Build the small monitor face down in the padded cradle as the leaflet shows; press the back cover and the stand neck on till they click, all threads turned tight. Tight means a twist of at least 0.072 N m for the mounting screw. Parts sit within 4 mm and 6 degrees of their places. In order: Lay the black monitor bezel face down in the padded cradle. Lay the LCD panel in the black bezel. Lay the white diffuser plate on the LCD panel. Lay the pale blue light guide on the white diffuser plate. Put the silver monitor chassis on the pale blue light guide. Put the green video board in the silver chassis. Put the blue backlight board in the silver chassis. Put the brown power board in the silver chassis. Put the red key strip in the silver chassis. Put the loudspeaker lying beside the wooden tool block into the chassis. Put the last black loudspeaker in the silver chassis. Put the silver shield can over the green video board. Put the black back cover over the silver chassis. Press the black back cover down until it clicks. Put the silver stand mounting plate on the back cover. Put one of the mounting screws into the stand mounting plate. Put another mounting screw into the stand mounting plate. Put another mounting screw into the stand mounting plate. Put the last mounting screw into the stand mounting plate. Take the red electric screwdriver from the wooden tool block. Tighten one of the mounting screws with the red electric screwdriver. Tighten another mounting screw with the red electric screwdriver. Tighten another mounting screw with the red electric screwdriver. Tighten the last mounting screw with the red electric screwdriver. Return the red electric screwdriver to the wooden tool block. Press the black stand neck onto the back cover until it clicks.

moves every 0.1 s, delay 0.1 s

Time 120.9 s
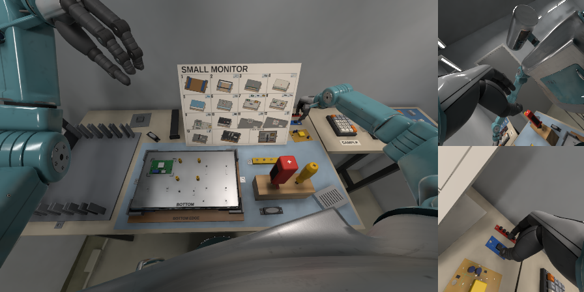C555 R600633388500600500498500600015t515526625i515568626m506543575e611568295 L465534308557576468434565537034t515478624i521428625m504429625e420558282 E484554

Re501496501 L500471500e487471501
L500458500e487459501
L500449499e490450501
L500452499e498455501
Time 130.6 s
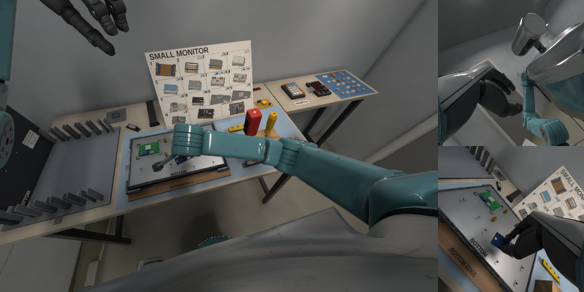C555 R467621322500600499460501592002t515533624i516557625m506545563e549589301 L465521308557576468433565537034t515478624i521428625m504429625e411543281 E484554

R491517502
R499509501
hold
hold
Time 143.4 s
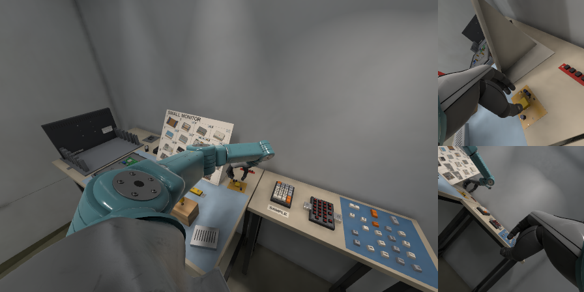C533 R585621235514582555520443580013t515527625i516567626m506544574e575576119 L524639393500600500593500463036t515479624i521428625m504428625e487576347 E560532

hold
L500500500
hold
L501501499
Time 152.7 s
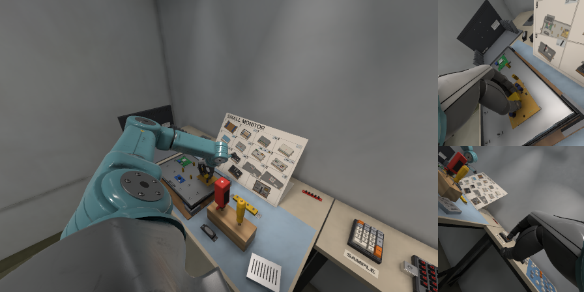C533 R585621235514582555520443579013t515527625i516567626m506544574e575576119 L486636393500600500571500429019t515471624i521438626m504437625e444555349 E560532

L500508501
L499508501
L500506500501500500500
L501504500
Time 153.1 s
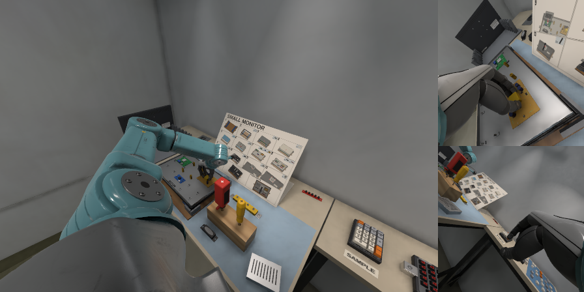C533 R585621235514582555520443579013t515527625i516567626m506544574e575576119 L486639394501600501571500429019t515471624i521438626m504437625e445556349 E560532

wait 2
Lt500488497i500508498m501503499
Lt500496499i500503499m500501500
L500500500t500501500i500499500m500499500
Lt500501500i500499500
Lt500502500i500498500m500498500
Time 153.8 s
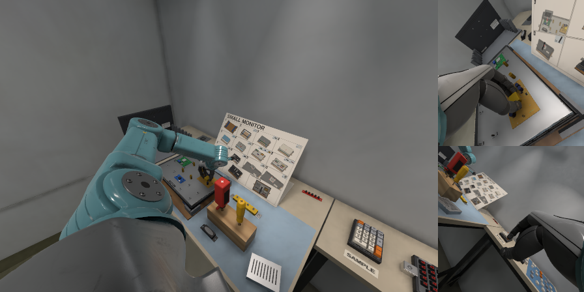C533 R585621235514582555520443579013t515527625i516567626m506544574e575576119 L486640394501600501571501429022t515473625i521436626m504436626e446557349 E560532

Lt500502500i500498500m500497500
Lt500506500i500493500m500494500
Li500493500m500494500
Lt500503500
hold
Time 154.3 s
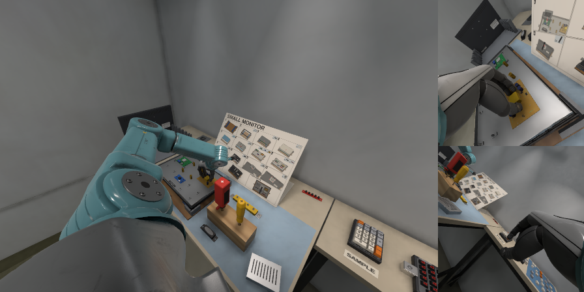C533 R585621235514582555520443579013t515527625i516567626m506544574e575576119 L486640394501600501571501429032t515478625i521430626m504431626e445557349 E560532

hold
L500499500
Lt500499500
L500499500
L500497500
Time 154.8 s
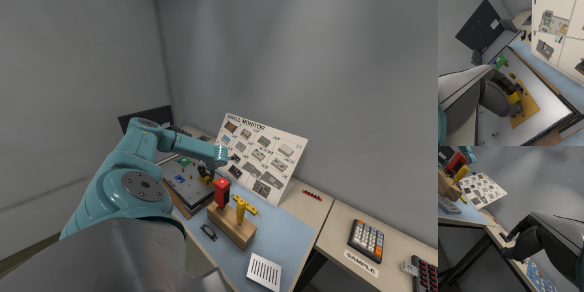C533 R585621235514582555520443579013t515527625i516567626m506544574e575576119 L486640394501600501571501429035t515478625i521428626m504429626e445557349 E560532

L500489500
L500479500t500497500i500505500m500504500
L500464500t500495500i500507500m500506500
L500450500t500497500i500503500m500503500
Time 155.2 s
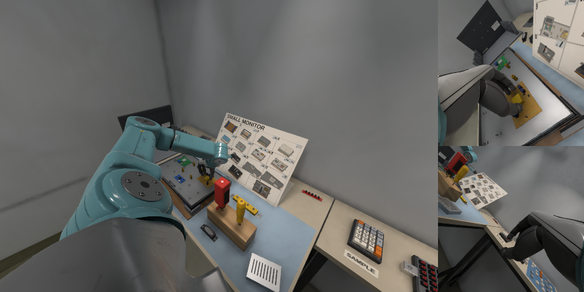C533 R585621235514582555520443579013t515527625i516567626m506544574e575576119 L486635394501600502571501429033t515477625i521429626m504429626e444555348 E560532

L500439500t500494499i500505499m500502499
L500435500t500498500i500501500m500501500
L500439500t500497499i500504499m500502499
L500448500499500500500t501493498i500506498m500504499
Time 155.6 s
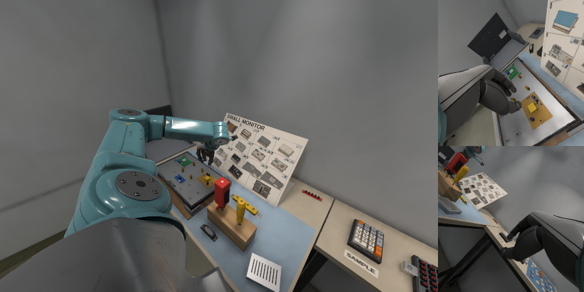C533 R585621235514582555520443579013t515527625i516567626m506544574e575576119 L487611394501600502571501429022t515472624i521435626m504434625e438548346 E560532

L500464500t500501500i500499500m500501500
L500478500t500502501
L500490500i500496501
Lm500499500
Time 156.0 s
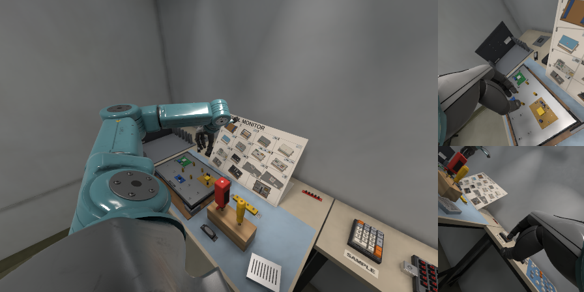C533 R585621235514582555520443579013t515527625i516567626m506544574e575576119 L486594394501600501571500429019t515470624i521436625m504436625e437545346 E560532

hold
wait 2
B500499499
B502497492
B504493480
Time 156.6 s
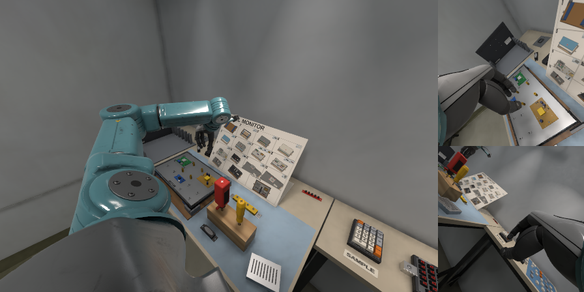C533 R585621235514582555520443580013t515527625i516567626m506544574e575576119 L486594393501600501571500429022t515472625i521435625m504435625e437545345 E560532

B507488465
B509483452
B511480441
B512477433
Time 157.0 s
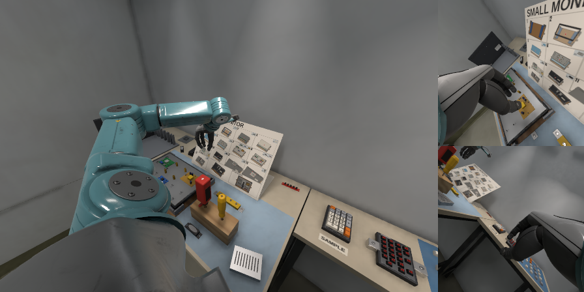C533 R585621235514582555520443580013t515527625i516567626m506544574e576576121 L486594393501600501571500429022t515472625i521435625m504435625e433545345 E560532

B512475429
L500499500 B513475428
B513476429
B512477433
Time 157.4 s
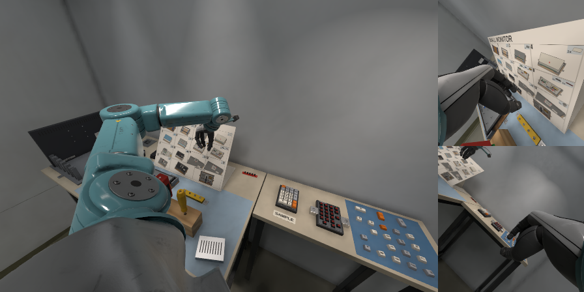C533 R585621235514582556520443579013t515527625i516567626m506544574e576576122 L486594394501600501571500429022t515472625i521435625m504435625e432545345 E560532

B510480441
B508484452
B506488465
B504493479
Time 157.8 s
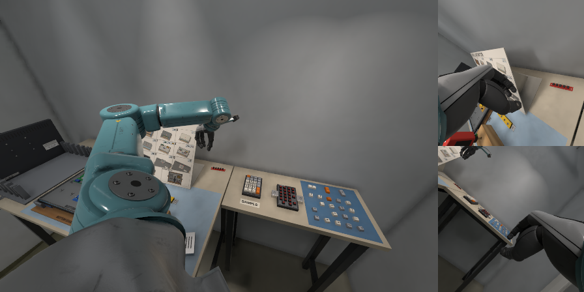C533 R585621235514582556520443579013t515527625i516567626m506544574e575576121 L486593394500600501571500429022t515472625i521435625m504435625e434545346 E560532

hold
hold
hold
hold
